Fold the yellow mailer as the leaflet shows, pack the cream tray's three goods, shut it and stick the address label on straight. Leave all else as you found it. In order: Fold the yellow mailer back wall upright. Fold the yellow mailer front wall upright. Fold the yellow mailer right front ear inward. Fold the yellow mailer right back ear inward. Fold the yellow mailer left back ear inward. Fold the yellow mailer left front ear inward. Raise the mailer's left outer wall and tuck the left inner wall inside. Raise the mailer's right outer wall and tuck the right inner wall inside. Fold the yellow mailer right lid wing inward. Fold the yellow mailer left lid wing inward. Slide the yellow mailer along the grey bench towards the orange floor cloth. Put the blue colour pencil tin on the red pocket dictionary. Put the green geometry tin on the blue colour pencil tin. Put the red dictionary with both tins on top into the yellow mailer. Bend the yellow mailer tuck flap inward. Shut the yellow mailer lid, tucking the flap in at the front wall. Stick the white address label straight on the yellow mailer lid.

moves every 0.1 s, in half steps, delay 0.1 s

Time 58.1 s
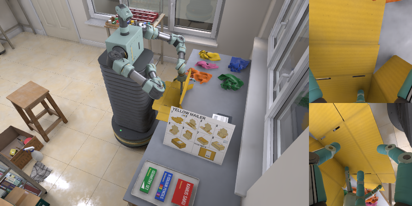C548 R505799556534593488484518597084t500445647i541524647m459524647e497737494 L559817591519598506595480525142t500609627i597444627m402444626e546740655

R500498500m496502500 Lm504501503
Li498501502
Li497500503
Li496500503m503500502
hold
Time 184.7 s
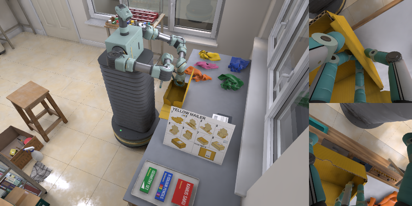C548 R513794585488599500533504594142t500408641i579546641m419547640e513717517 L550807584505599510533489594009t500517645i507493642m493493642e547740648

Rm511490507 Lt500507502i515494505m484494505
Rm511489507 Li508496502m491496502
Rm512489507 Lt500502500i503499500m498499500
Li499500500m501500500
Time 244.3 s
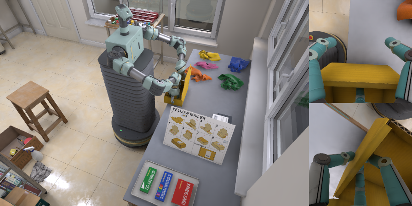C548 R532810538498600491532510594004t500480642i505501643m495501644e499723489 L552808598510593535596481522106t500562647i553469646m449469646e547741646

Ri472486478m528485478 Lm497499501
Rm528485477 Lm496499501
Rt500513494
Rm529485476
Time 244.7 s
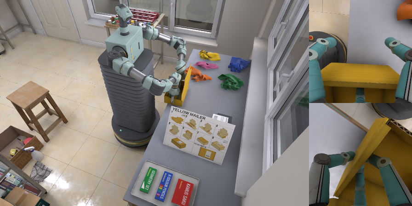C548 R532810538498600491532510594004t500480642i504501644m495501644e499723489 L552808598510593536596481522106t500562647i553469646m449470647e547741646

Rt500510496i475487481m526487480 Lm495499501
R493510492495500503500t500506498i479490485m522489485
R495512495493500505500t500503500i482492489m518491489 Lm494499501
R495512495489500506500t500501500i485493491m516493490
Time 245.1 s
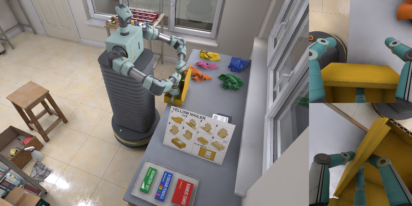C548 R532810538497599490532510594004t500479642i505501645m495501645e499723489 L552808598510593535596481522106t500562647i553469646m449470647e547741646

R495512497485500505500t500501500i486494492m515493491
R497512497482500506500t500501500i486494492m514494492 Lm493498500
R497510497484500507500t500500501i487494493m513494493
Lm492498500
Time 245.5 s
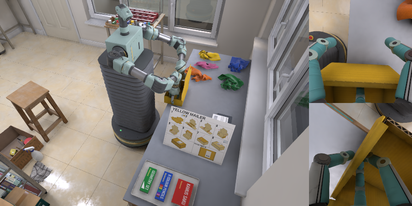C548 R532811538495598482532518593006t500478643i505501646m495501646e502722493 L552808598510593535596481522106t500562647i553469646m449470647e547741646

Ri488495493m513495493
Ri487495494
R495502493i488495494 Lm492498500
Rm513495494 Lm491498499
hold
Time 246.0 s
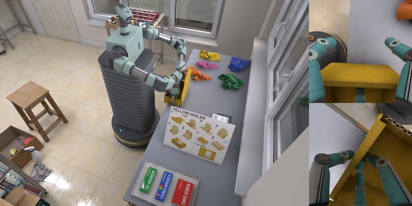C548 R532811538493598479531522592007t500477644i505501647m494501647e504722497 L552808598510593535596481522106t500562647i553469646m448470647e547741646

Rm513494493
Rt500502500i487494493
Rt500499501i490496495m510496495 L497504503t500505500i505497500m486495499
R497504497498502500500t500474506i518512506m482512506 L496492507t500512500i512493500m477490497
R498496498500502500500t500441500i560536501m440536501 L495478511t500518500i519489499m467484493
R497466497507498497500t500428488i581548487m419548487 L495472511t500525494i522487494m459479484
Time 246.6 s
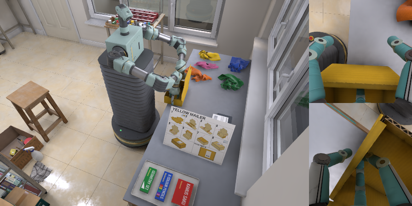C548 R532812538493597479532522592025t500464649i511506650m488506650e504722496 L552808599510593536596481522121t500570647i561465647m443468647e547740646

R495430495515494495500t500446482i569541480m431541480 L496474507t500523490i523487488m458476472
R492402492522490493500t500472485i544526476m456526476 L497478505t500527482i524486483m477485478
R488390489524488493500t500491494 L497482503t500520485m495495492
R482402482519486496500t500495497i530509481m471511481 Lt500511490m503500501
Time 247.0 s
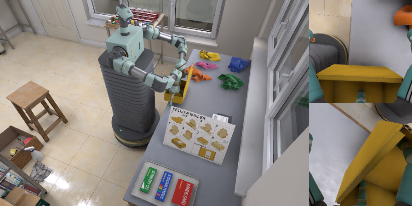C548 R532802537496599486530515594142t500402636i567548644m433548644e502717491 L552804600510592538596481521142t500602634i589449634m400444625e549737647

R472426467515484499500t500498499i534508479m468511478 Lt500505495m505501503
R456448441511478505500t500498498i536507477m465511475 L500498502502502498500t500503497m504501503
R439462413508470508500i539507473m462511471 L500500500502500500500t500503497m502501500
R428466390508462512500i541508469m460511468 L492500490496490501500m501501498
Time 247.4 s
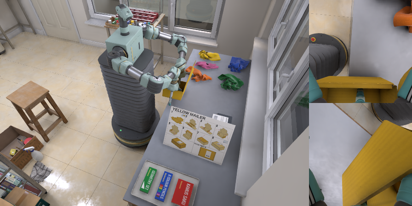C548 R528791531496600493522508597142t500398633i568551645m431550645e496709481 L552803600510592537596481521142t500609627i594445629m406445631e549736647

R421470376506456511500t500499499i544509462m458511462 L484506478491482502500m500501496
R422476362503448513500i550505458m460509461 L490524481494480501500m502505499
R427480355504444511500i552498460m465506465 L502540492t500502498m504506502
R438488370506446510500i539494467m482498481 L507548506t500502499m503508503
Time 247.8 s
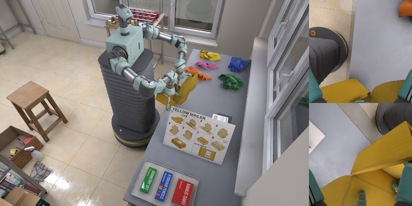C548 R519787514492599491504509599142t500397632i579564637m399558623e484706469 L548804594506594533595485526142t500608628i594445629m400432617e549736645

R447492394504448509500i534489472m510494509 L523546527m501516507
Ri535483475m515495514 L534554550m500522509e482540527
R502496511500506500500t500498498i541483471m511499509 L501496506502500498500m497523508e500500498
Ri545482470m507500504 L506492511m498527510e504490493
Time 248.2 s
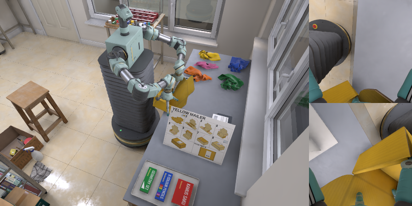C548 R515788503493599487488512598142t500397632i566565642m404553630e475706462 L544806588503597525597491523142t500610627i594445629m402425614e547740643

Ri544479471 Lm495526508
Ri534481473 Lm499520506
Ri527490474m498499499 Lm500517505
Ri524495474 Lm501516505
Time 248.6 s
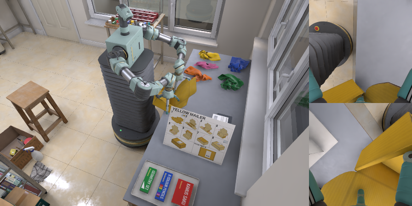C548 R517787506494599486503514599142t500395630i588546639m410553633e478705464 L544805589502597526598492519142t500610627i594445629m395439617e547740643

R487500495507484508500i523495474m498500498 Lm501515505
Ri523496474m497501498 L515502514504486493500m502514505
Ri523496474 Lm502514505
R487496495i523497474m497501498 L513500513m503513505
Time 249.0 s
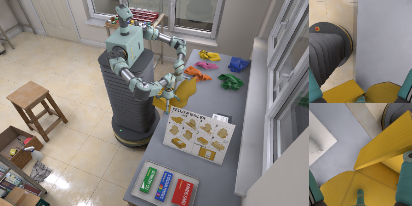C548 R517787506495599487502513599142t500395630i588545639m409553632e477705464 L543804588503596526598492519142t500610627i594445629m394441617e548739642

R485486495i523497474 L512492513m503513506
R487478495i522497474m498501497 L513482513m503513506
R492472498i522498474 L523476517504488491500m503513506
R503474503503488505500i522498475 L537476520505488489500m503512506
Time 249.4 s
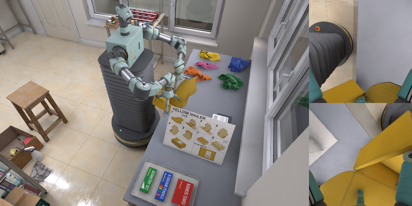C548 R517785507495599488502513599142t500395630i588545639m408553631e477704463 L543803588502597526598492519142t500610627i594445629m394441617e548738642

R516484510503488503500i522498475 L556482527505490487500m503512506
R528496514504490501500i521499475 L569490531503490484500m504512506
R533502519502490498500i521499475m496502497 L576494535504490482500m504512506
R535504520502492498500i521499475m496502496 L578494536504490480500m504512506
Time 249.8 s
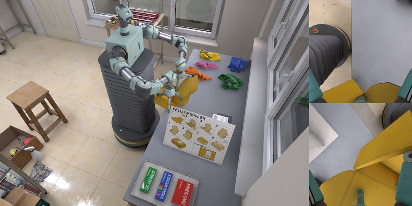C548 R521783509498599488503512599142t500395630i588546638m409552632e479703465 L549800590506596526598489517142t500610627i594445629m394440617e549735644

R535504520503492497500i521500475m496502496 L579494534504490480500m504512506
R533504519503492497500i520500476 L577492533504490480500m504512506
R533504519503492497500i520500476m495502496 L577492533502490482500m504511506
R533504519503490497500i520501476 L577492533502492482500m504511506e498504520
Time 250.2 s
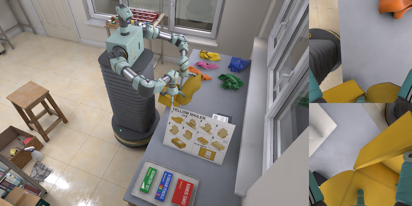C548 R528784512503599488506512599142t500395630i588547638m409553632e483704468 L559798593512596526597483516142t500610627i594445629m395440617e549734647

R534504522502490498500i520501476 L577492533502492482500m504511506e496508520
R534504522503492497500i520501476 L576492535502492482500m504512506
R534504522503492497500i520501476 L574492535502492480500m504512506
R526508520504494493500i520501476 L573490532503492478500m504512506
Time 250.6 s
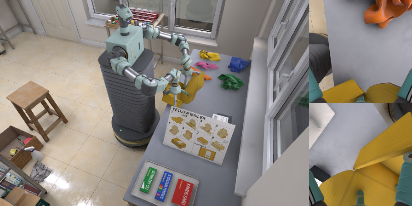C548 R535784516508599488508512599142t500395630i587548638m407554631e487705471 L569797596518595525597478514142t500610627i594445629m395440617e549735650

R514516519503496486500i519501476 L568490527502494472500m504511506
R498524518502498482500i519501476 L558488523501496467500m504511506
R482532517501500476500i519501476m498501498 L549486519502500462500m504511506
R472538516502502474500i519501476 L539486517501502459500m504511506
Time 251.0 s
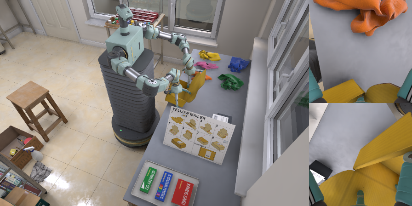C548 R540787520518597487512511599142t500395630i587549638m407554630e489708473 L577796598528593525594468511142t500610627i594445629m395439617e548735653

R464544517502504472500i519501476 L534486514501502457500m504512506
R462546516504504472500i519501476 L530486513499502457500m504512506
R463548519502502472500i519501477 L526486512499500457500m504511506
R466544517504502474500i519501477m499500499 L524486511498500461500m504511506
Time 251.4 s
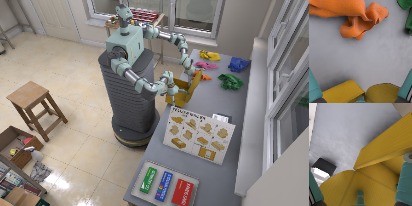C548 R537793523535593485521508597142t500395630i587549638m407554631e487715472 L581794599547586522587451504142t500610627i594445629m395439617e547737655

R471532512i519501477 Lm504511506
Ri518501477m499500499 L518490510498494479500m504511506
R481510502502492502500i518502477 Lm504511506
Ri518502477m498500498 Lm504511506
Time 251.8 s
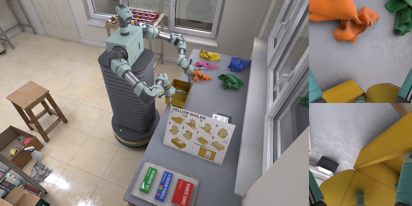C548 R535797524545588484525505597142t500395630i588549638m408553631e484723472 L582793599557580520581442501142t500610627i594445629m395439617e546739657

Ri518502477 Lm504511506
Ri518502477m498500498 Lm504511506
R484506499501490506500i518502478 L514496511m504511506
R484510500499490506500i517501478 L513504513495488493500m504511506
R483514502497490505500i517501478 L513514515493488492500m504511506
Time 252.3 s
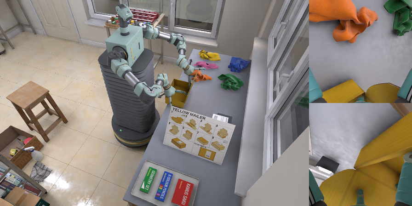C548 R535797525545588484526505597142t500395630i588550637m409552632e484724472 L582793598558579520581441500142t500610627i594445629m395439617e546739657

R483516504497490505500i517502478m496502497 L513518517492488492500m504511506
R483516504497490505500i517502478 L515516518492490490500m504511507
R482512500499492506500i517502478m496502497 L519508516m504511507
R485508501499488506500i518501478 L513500513m504511507
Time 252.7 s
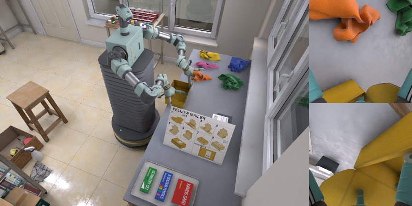C548 R535798525546587482526507596142t500395630i588551637m407553631e485725473 L582796599558579518581441502142t500610627i594445629m395439617e545740658

R501508513501474506500i518501478 L493500505498480500500m505511507
R517506526501458506500i518501478m499500499 L468502497502470511500m505511507
R525500536501450506500i518501478m500500499 L449506491502464521500m505511507
R528494539501448506500i516501479 L439508487502462527500m504509504
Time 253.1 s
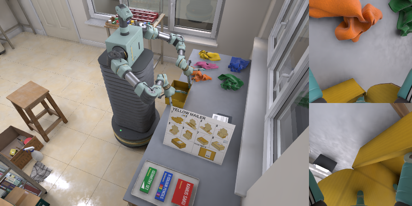C548 R536799527547587484519508598142t500395630i589551636m406554630e485726474 L580797599556581519582442506142t500610627i594445629m396441620e545741658

R528488541501450504500i513502481m499501499 L432510485503464531500m502507501
R525486536502456502500i509501484 L426512484504466536500m502502498
Ri504503487 L418514482506468540500m500498495
R506494511500486500500i500503492 L418518480506472540500m502495498
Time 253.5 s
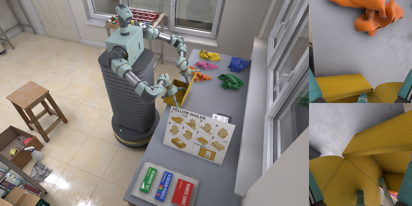C548 R541798533548588496494508600142t500395630i603550625m408553631e486724474 L570799597538588529587456521142t500610627i594445629m400452629e547740650

Ri492501504 L426530475507482541500m503494499
Ri489501507m500500499 L441538471506492536500m503495499e490528453
Ri490501506m501500500 L459540471504502528500
L476538478502506517500
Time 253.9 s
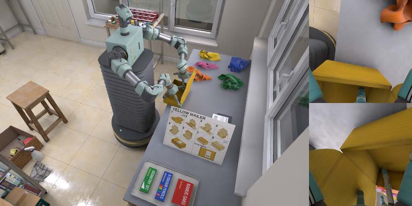C548 R542797534548588499488508599142t500395630i598552629m407554631e487723474 L558804593515593535592474530142t500610627i594445629m406447632e548739643

Rm499500499 L491534496
L499536514m497498496
Rm498500498 L503538525m497498495
Rm497500498 L502540527m498498495
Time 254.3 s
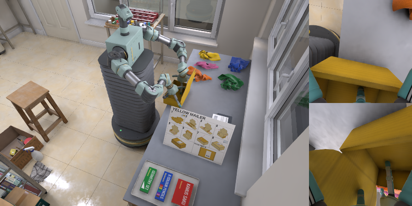C548 R542797534548588499488508599142t500395630i592553631m410553632e487723474 L556809591509593534594481528142t500610627i594445629m406447631e545744640

L501536523m500498496
Rm496501497 L499530514m502500498
Rm496501497 Lm504501500
Lm503501499
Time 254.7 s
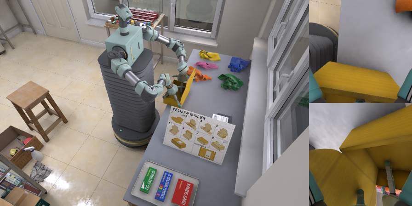C548 R542797534548588499488508599142t500395630i592553632m409553632e487723474 L556812594508595529594483529142t500610627i594445629m400442624e544747646

Lm504501499
Lm503501498
R498492500500504500500i499500501m500499500 Lm502501497
R495476495500508500500t500505503i493496505m507496505 Lm501500496
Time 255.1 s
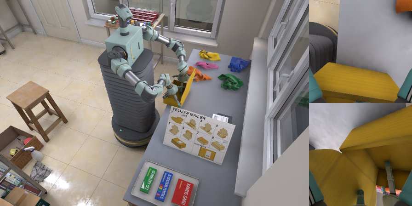C548 R542797534548588499488508599142t500395630i592553632m409553632e487723474 L557812594508596528594484529142t500610627i594445629m399442623e543748646

R490456490500514500500t500511507i485492511m515491511 Lm501500496
R485432482500518500500t500516509i478487513m522487513 Lm500500495
R480420479500522500500t500499500i502501497m497500498 Lm500500495
R478426479502520502500t500492496i510506492m488505491 Lm500500495
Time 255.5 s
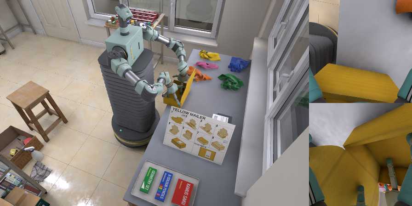C548 R541792533548588496493508599142t500405636i579546641m421547640e487720473 L557812594508595529594483529142t500610627i594445629m398440621e543748647

R474440480500516508500m481509488 Lm500500495
R466458478500512520500m487506490 Lm501501496
R457468474499508533500t500499499m492504493 Lm502501497
R449476470499508543500m498500498 Lm502501497
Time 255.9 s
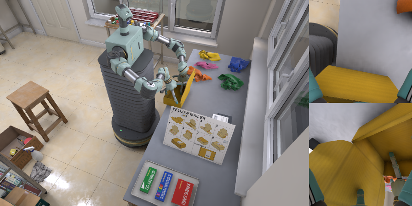C548 R537782530544589492502508600142t500397632i588551634m408553631e486711471 L557813594508595529594483529142t500610627i594445629m395439617e543748646

R445480470500506547500m501499500 Lm502501497
R445480470499506549500m502499501 Lm502501497
R447480472499506549500 Lm502501497
R451478473499508549500 Lm502501497
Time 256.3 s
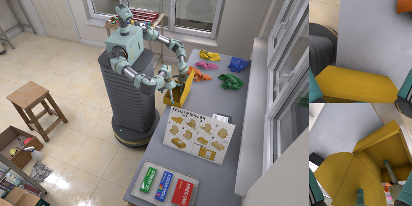C548 R529779525523597490504509600142t500397632i588551634m411551633e486702470 L557813594508595529594483529142t500610627i594445629m395440617e543748646

R453476471499508549500 Lm502501497
R451476461501506551500 Lm502500497
R447482443502504546500 Lm502500497
R442494411506498530500 Lm502500497
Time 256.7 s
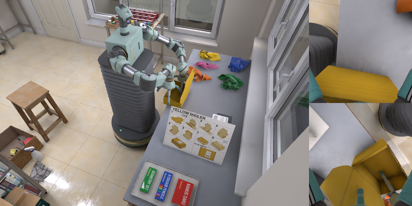C548 R520776520496599489505511599142t500397632i588551634m411551633e486695471 L557813594508595529594483529142t500610627i594445629m395440617e543748646

R440506389508494510500 Lm502501497
R447514386509492496500 Lm502501497
R460516401508492490500 Lm502501498
R481518426506494489500 Lm502501497
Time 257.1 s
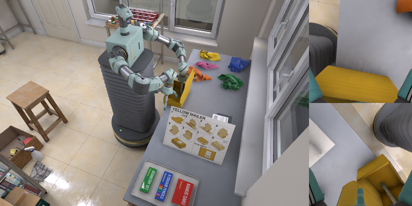C548 R512776506485599493502508600142t500397632i588551634m411551633e474696462 L557813594508595529594483529142t500610627i594445629m395439617e543748646

R510524445504496491500 Lm502501497
R548538457504498493500 Lm502500498
R576548463502498492500 Lm502500498
R578548470 Lm502500498
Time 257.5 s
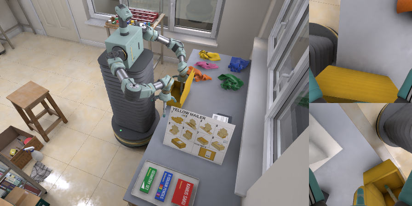C548 R512780495491599496500504600142t500397632i588551634m411551633e465701456 L556813594508595530594483529142t500610627i594445629m395440617e543748646

R562536479501500494500 Lm502500498
R536522487 Lm502501498
Lm502501498
Lm502501498
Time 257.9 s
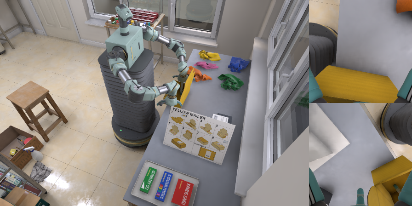C548 R523787491493600497499503600142t500397632i588551634m411551633e469706459 L557813594508595529594483529142t500610627i594445629m395439617e543748646

R502498500 Lm502501498
Lm502501498
Lm502501498
R503498505 Lm502500498
R509496523500498500500 Lm502500498
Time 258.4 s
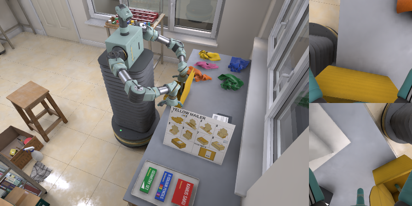C548 R523787491494600497499503600142t500397632i588551634m411551633e470707459 L556813594508595529594483529142t500610627i594445629m395439617e543748646

R512494537 Lm502500498
R499494543 Lm502501498
R474496543502498498500 Lm502501498
R446502550504500493500 Lm502501498
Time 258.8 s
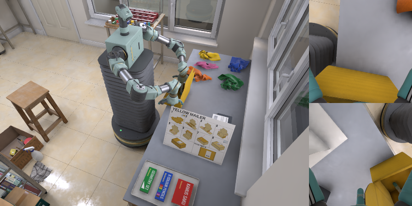C548 R525787496494600497499503600142t500397632i588551634m411551633e472706460 L557813594508595529594483529142t500610627i594445629m395439617e543748646

R431508563507500487500 Lm502501498
R440512579510500484500m499501499 Lm502501498
R463512592510500482500 Lm502501498
R494512601510504484500m500502499 Lm502501498
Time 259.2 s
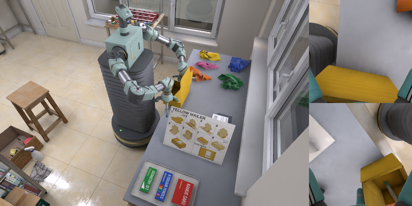C548 R516788505500600500499500600142t500397632i588551634m410549633e468708458 L556813594508595530594483529142t500610627i594445629m395439617e543748646

R523512601510506484500m500505498 Lm502501498
R552516591510510484500m498507497 Lm502501498
R572518573510512484500m497508496 Lm502501498
R582516545507512485500 Lm502501498
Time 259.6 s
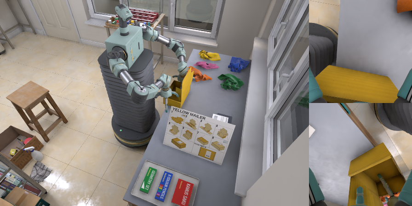C548 R519791520509599505504495600142t500397632i588551634m413549635e473712461 L556813594508595530594483528142t500610627i594445629m395439617e543748646

R575512523507510487500m495506495 Lm502501498
R548506506 Lm502501498
R520502500501502496500m494502496 Lm502501498
Rm495502496 Lm503500498
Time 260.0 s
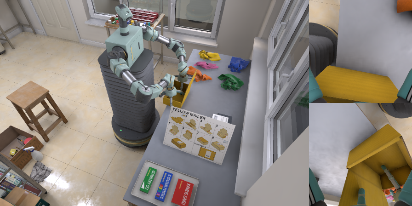C548 R529793524515599508508491599142t500397632i588551634m413555633e479715466 L556813594508595529594483529142t500610627i594445629m395440617e543748646

Lm503500498
Rm495500497 Lm503500498
Rm495499497 Lm503501498
Lm502501498
Rm495498497 Lm502501498
Rm495497498 Lm502501498
R498498498m495497498 Lm502501498
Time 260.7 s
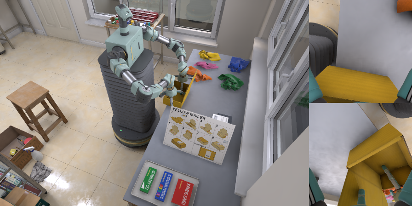C548 R529793524515599507507491599142t500397632i588551634m411555632e480716466 L556813594508595529594483529142t500610627i594445629m395439617e543748646

Rm495496498 Lm503501498
Rm495496498 Lm503501498
Lm503501498
R501498496m495496498 Lm503501498
R505498497 Lm503501498
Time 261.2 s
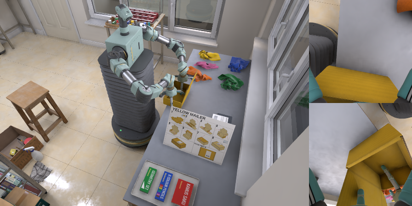C548 R529793524515599507507492599142t500397632i588551634m410553632e480716466 L556813594508595529594483529142t500610627i594445629m395439617e543748646

R500498498 Lm503501498
R478494497500502502500m496497498 Lm503501498
R453490492499498506500 Lm503501498
R434486482496494509500 Lm503501498
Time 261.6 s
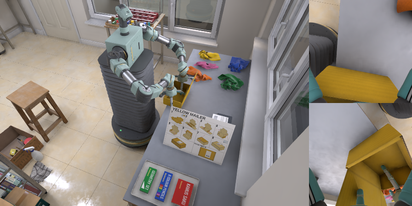C548 R529793524515599507506492599142t500397632i588551634m409550633e480715466 L556813594508595529594483529142t500610627i594445629m395439617e543748646

R431484470495492513500m498500498 Lm503501498
R440484456495490513500 Lm503501498
R449484444493488513500m498501498 Lm503501498
R448484439493488515500 Lm503501498
